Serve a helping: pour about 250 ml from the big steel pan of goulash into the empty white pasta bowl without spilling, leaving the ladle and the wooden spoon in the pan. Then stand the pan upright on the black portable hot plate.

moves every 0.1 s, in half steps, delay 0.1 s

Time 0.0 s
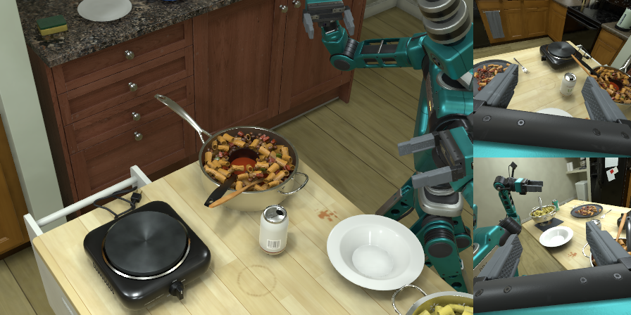C542 R565718616510507401401506491094e590779685 L588719492405529491493508599094e663767469

hold
R500494500 L500494500
R500482500e500482500 L500482500e500482500
R500466500e500466500 L500466500e502466501
R500454500e498456499 L500454500e498454499
R500450500e497452501 L500450500e496450496
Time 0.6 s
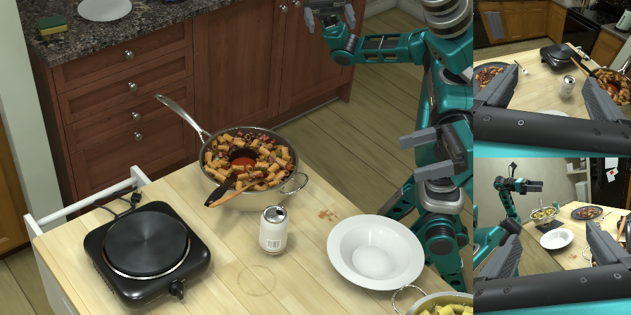C542 R565712616510507401401506491094e590775685 L588713492405529491493508599094e663762469

R500456500e499456502 L500454500e496456498
R500460500e500460500 L500458500e500460500
R500460500e500462500 L500462500e502462501
R500470500e503468499 L500472500e504472504
R500486500e506484501 L500486500e506488505
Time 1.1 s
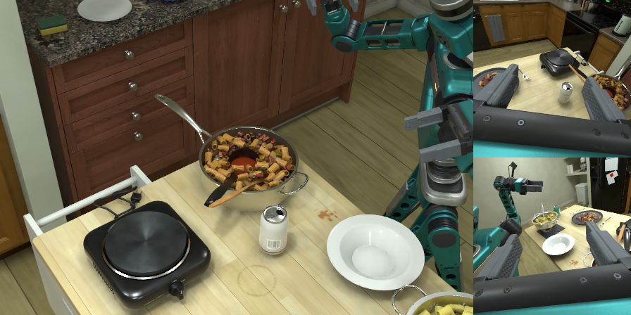C542 R565700616510507401401506491094e590763685 L588701492405529491493508599094e663750468

hold
hold
hold
hold
R486502497496500491500 L482506509509502496494
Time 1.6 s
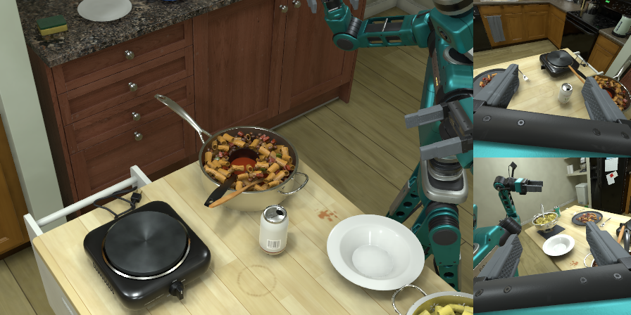C542 R565699616510507401401506491094e590761685 L588700492405529491493508599094e663748469

R468504493492502480500 L463514519518504491485
R454508490491504473500 L450520528523506485500
R449510490489504470500 L444522535527506482483
R445516493487506469500 L444526539528504480500
R441520492489508468500 L444530543526502480491
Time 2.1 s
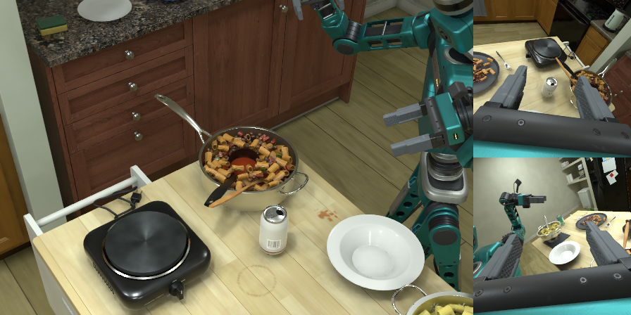C542 R556701614508498400403524492094e590763682 L578704498408540501497491600071e659741466

R438524493489508468500 L445534546525500477500
R437528495489510468500 L448536550523498476491e429464482
R437532500489512468500 L450540553520496474500e414468488
R436536501490512470500 L454544555518494473491e410470492
R436542503490512470500 L458548557518492473500e404480499
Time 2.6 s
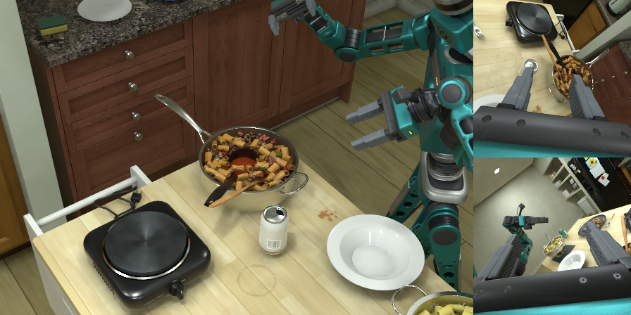C542 R539708613497487401415552495094e591767679 L563714511420558511491469595053e642730461

R435544505491514469500 L461554559514490471491
R436550508493516470500 L467558560513488471500
R436556510493516470500 L472560560510484471492
R439558514493518470500 L476562560506482471500
R437562518495518470500 L482568558503480472500
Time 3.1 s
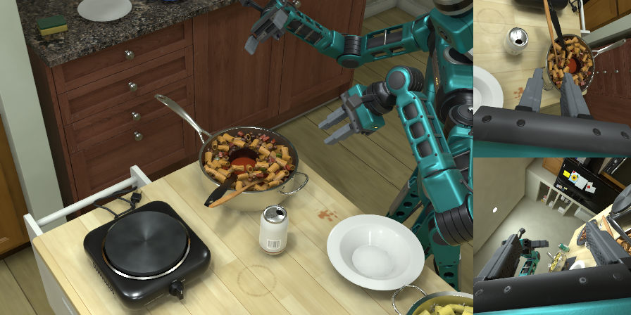C542 R519723615477482404436577501094e593772677 L552731529439578512469462587028e612727464

R440568521497518471500e508516493 L489572557499478475500e409506546
R444572523496520473500 L493572553494476477500e417504548
R446574527496522473500e508512497 L498572548492474480500e427498551
R447578529497522471500e511512501 L502576544490472484500e440486548
R452582534498522472500 L508576538486472488500e447478547
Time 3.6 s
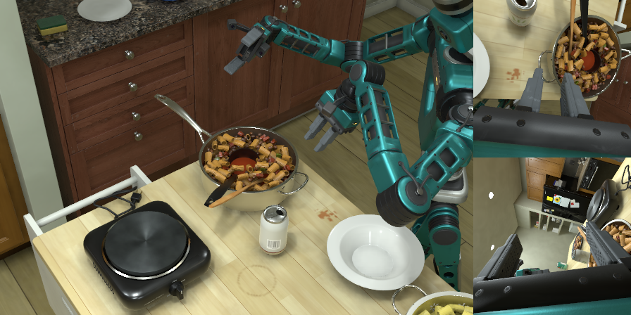C542 R503743621455487411460591507094e595776676 L550752544457590496442475578028e586729477

R454584537499522475500 L511574530484472492500e450474553
R458586544499524475500 L513570522481472497500e453476552
R463586546499524475500 L514566516481474502500e457478559
R470576541501520480500 L512556511482478504500e463480555
R478562534501516485500 L511542505487484504500e474488543
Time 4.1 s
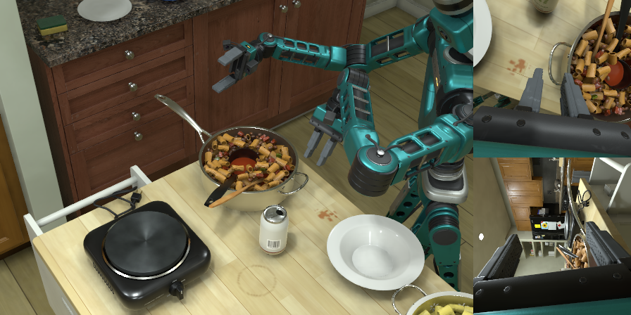C542 R492764631437498422483598511094e599779676 L552770551464589473424489564028e572722492

R488532519500510491500 L506522501492490503500e486494520
R497510505500504496500
hold
hold
R500498500
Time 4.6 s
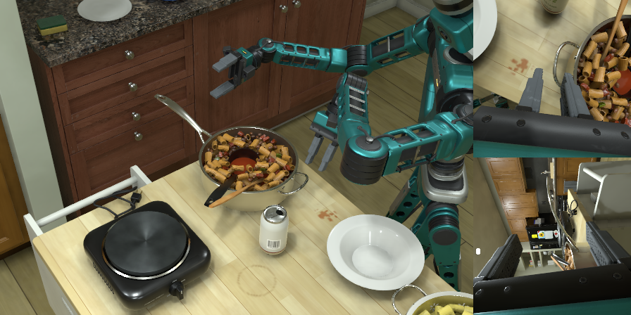C542 R489773636431504427492599512094e600780677 L554776552465586463419491558028e569721498

Re501488521
Re501476538
Re500472540
Re498470535
Re497470532
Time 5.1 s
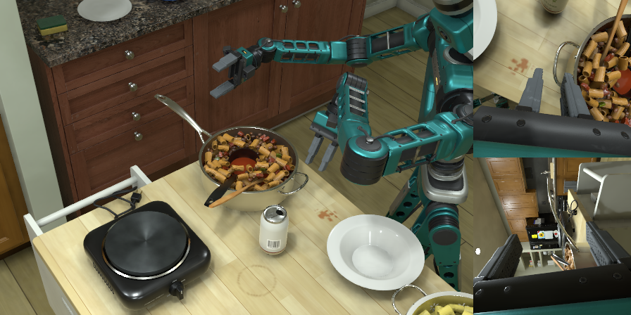C542 R489772636431504428492599512094e600776683 L554776552465586464419492558028e569721498

Re496470529
Re495468527
Re495468522
Re495470520
Re494470517
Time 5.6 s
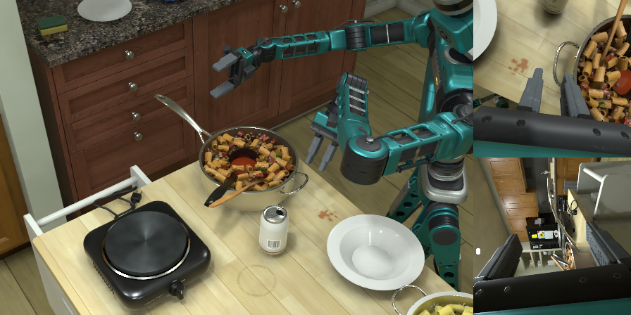C542 R489772636431504428492599512094e599767691 L554775552465586464419491558028e569721498

Re493468514
Re494468512
Re493472510
hold
hold
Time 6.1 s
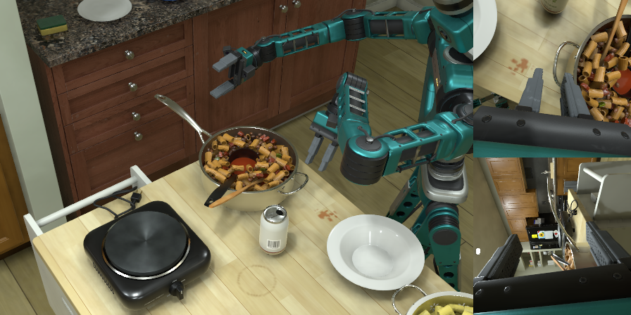C542 R489772636431504428492599512094e597759695 L554776552465586464419491558028e569720498

hold
L489512495500500500494e504492497
L480528487e507492490
L474538485e506504488
L471542481
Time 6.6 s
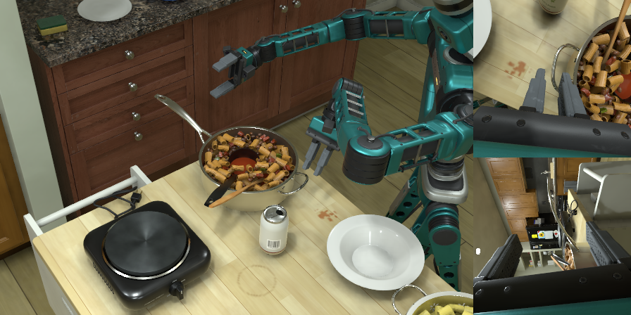C542 R489773636431504427492599512094e597759695 L551780550465586463419492558022e569720497

L476546481500502500500
L480546481
L485538486
L488528487
L493518492
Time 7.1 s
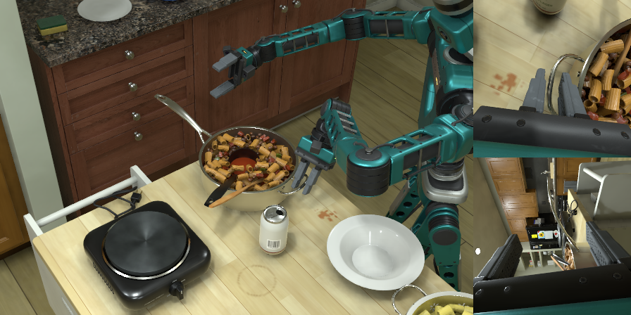C542 R489772636431504427492599512094e597759695 L545791545465586464420492559022e571725494

L496512496
hold
hold
L500500500500500500478
hold
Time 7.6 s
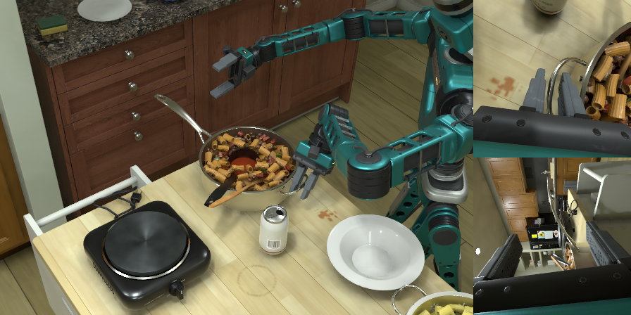C542 R489772636431504427492599512094e597759695 L544794544465586464420492559022e571727493

hold
hold
hold
hold
hold
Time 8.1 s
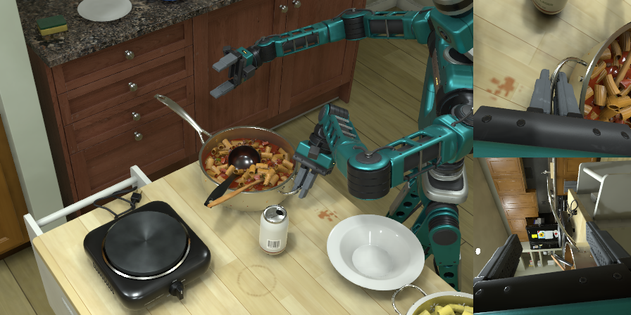C542 R489772636431504427492599512094e597759695 L544794544465586464419492559011e571727493

hold
hold
hold
hold
hold
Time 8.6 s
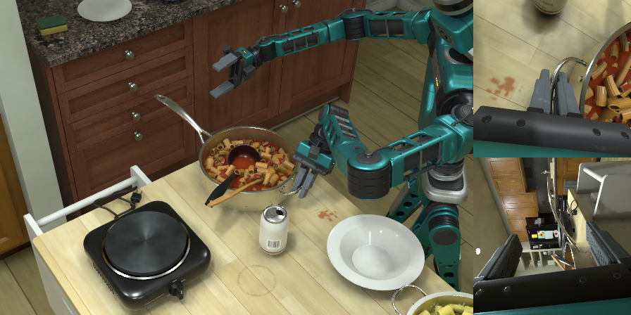C542 R489772636431504427492599512094e597759695 L544794544465586464419492559011e571727493

hold
hold
hold
hold
hold
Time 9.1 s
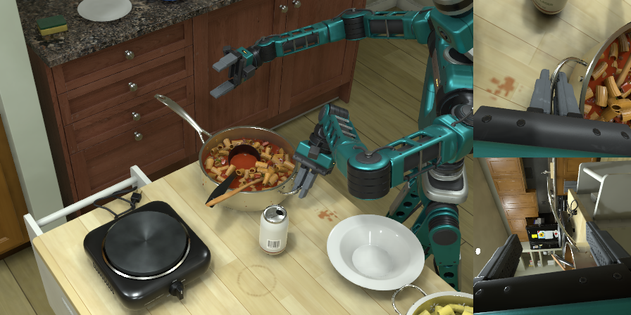C542 R489772636431504427492599512094e597759695 L544794544465586464419492559011e571727493

hold
hold
hold
hold
hold
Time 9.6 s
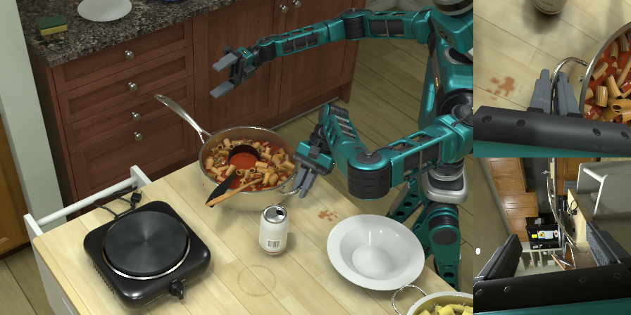C542 R489772636431504427492599512094e597759695 L544794544465586464419492559011e571727493

hold
hold
hold
hold
hold
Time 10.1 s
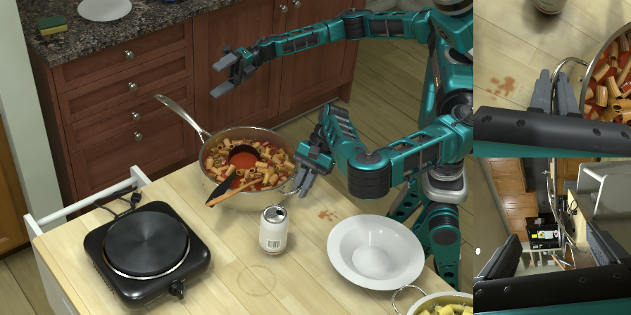C542 R489772636431504427492599512094e597759695 L544794544465586464419492559011e571727493

hold
hold
hold
hold
hold
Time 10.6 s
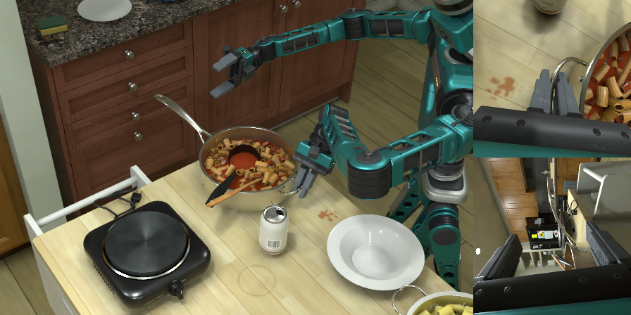C542 R489772636431504427492599512094e597759695 L544794544465586464419492559011e571727493

hold
hold
hold
hold
hold
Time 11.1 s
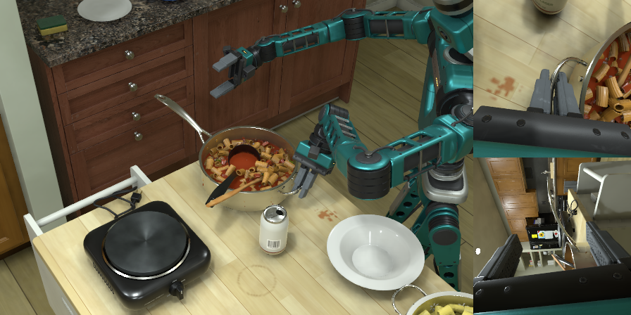C542 R489772636431504427492599512094e597759695 L544794544465586464419492559011e571727493

hold
hold
hold
L496500494500504500500
L494500486500508500500
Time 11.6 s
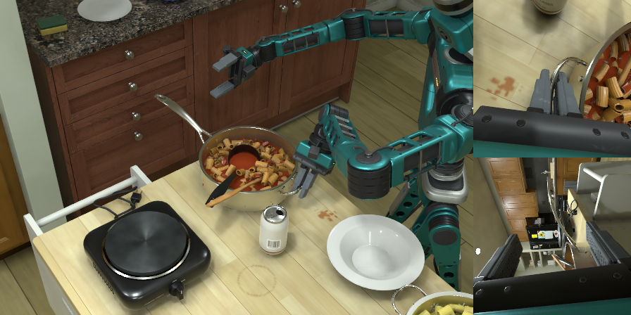C542 R489772636431504427492599512094e597759695 L544794544465586464419492559011e571727493

L492500476502512501500
L489500468500516500500
L488500462500518500500
L486498461500520500500
L484498461500520500500
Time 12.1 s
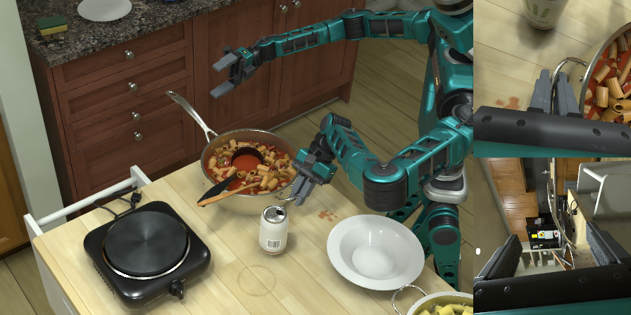C542 R489772636431504427492599512094e597759695 L542794537460586469428491568011e578727485

L483500462500520500500
L486498466500518500500e541496467
Re499494502 L488498471500516500500e536496473
L488498478500514500500e529502479
L493500483500510500500e521500486
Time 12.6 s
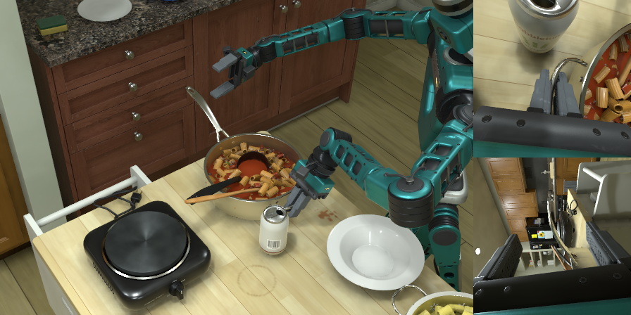C542 R489772636431504427492599512094e597758695 L537793527455586477442491581011e589727475

L497498492
hold
hold
hold
hold
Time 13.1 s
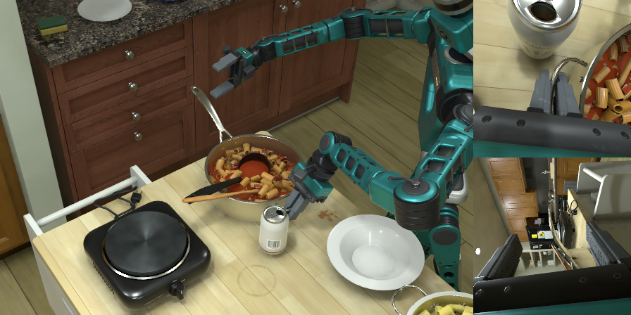C542 R489773636431504427492599512094e596758695 L537793526454586479445491583011e592727473

hold
hold
hold
hold
hold
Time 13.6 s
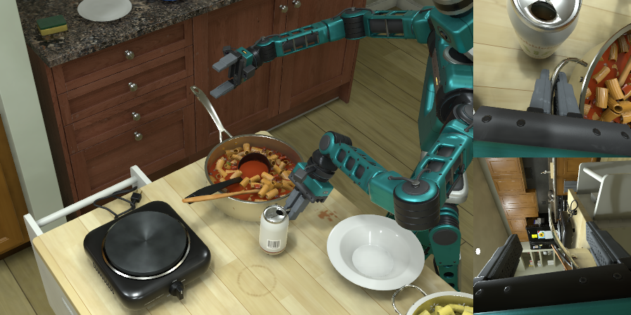C542 R489773636431504427492599512094e596758695 L537793526454586479445491583011e592727473

hold
hold
hold
hold
hold
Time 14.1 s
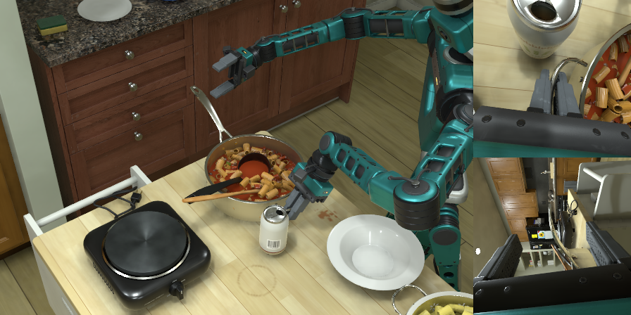C542 R489772636431504427492599512094e596758695 L537793526454586479445491583011e592727473

hold
hold
hold
hold
hold
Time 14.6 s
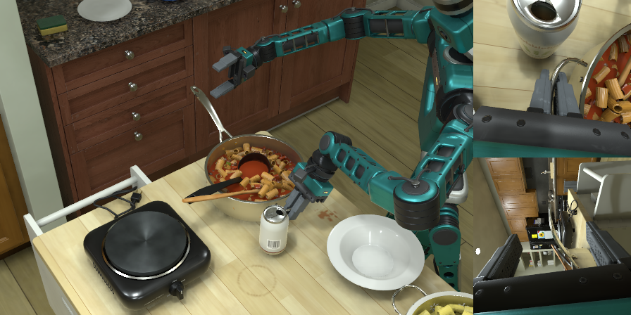C542 R489772636431504427492599512094e596758695 L537793526454586479445491583011e592727473

hold
hold
hold
hold
hold
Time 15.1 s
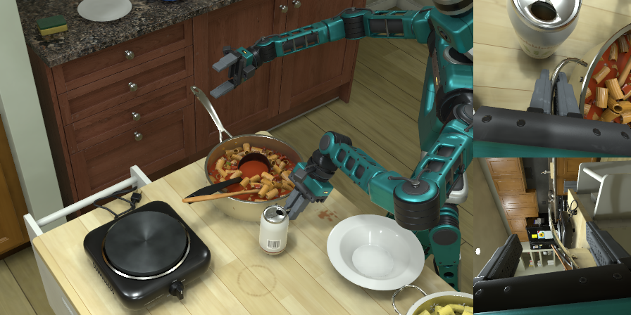C542 R489772636431504427492599512094e596758695 L537793526454586479445491583011e592727473

hold
hold
hold
hold
hold
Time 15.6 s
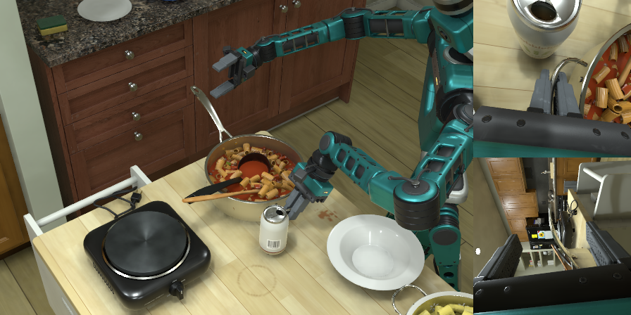C542 R489772636431504427492599512094e596758695 L537793526454586479445491583011e592727473

hold
hold
hold
hold
hold
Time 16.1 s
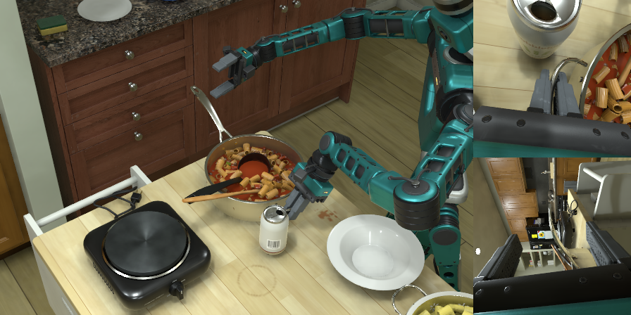C542 R489773636431504427492599512094e596758695 L537793526454586479445491583011e592727473

hold
hold
hold
hold
hold
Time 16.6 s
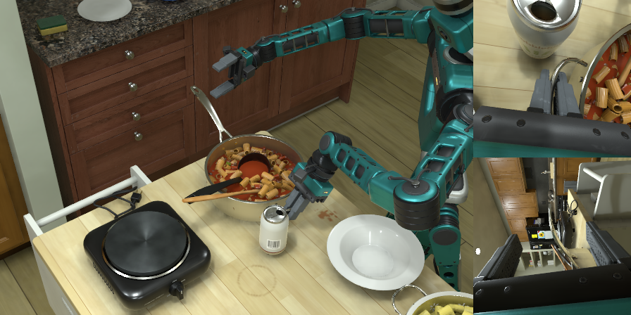C542 R489773636431504427492599512094e596758695 L537793526454586479445491583011e592727473

hold
hold
hold
hold
hold
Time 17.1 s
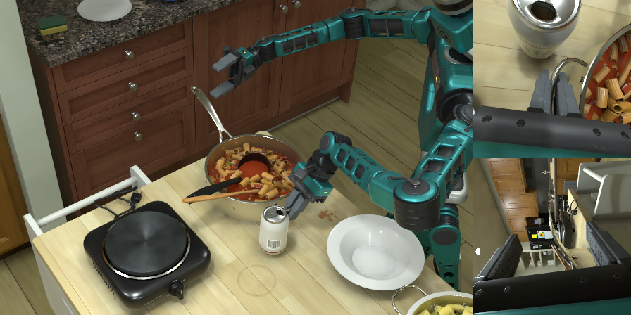C542 R489773636431504427492599512094e596758695 L537793526454586479445491583011e592727473

hold
hold
hold
hold
hold
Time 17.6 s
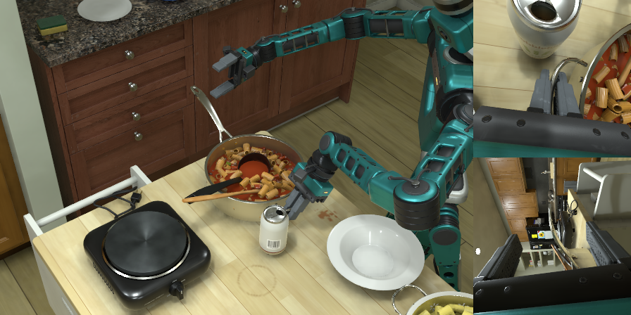C542 R489773636431504427492599512094e596758695 L537793526454586479445491583011e592727473

hold
hold
hold
hold
hold
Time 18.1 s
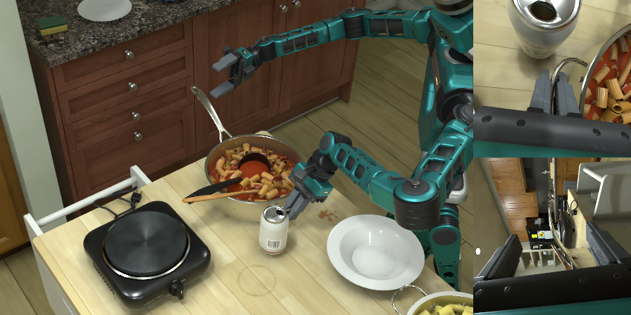C542 R489773636431504427492599512094e596758695 L537793526454586479445491583011e592727473

hold
hold
hold
hold
hold
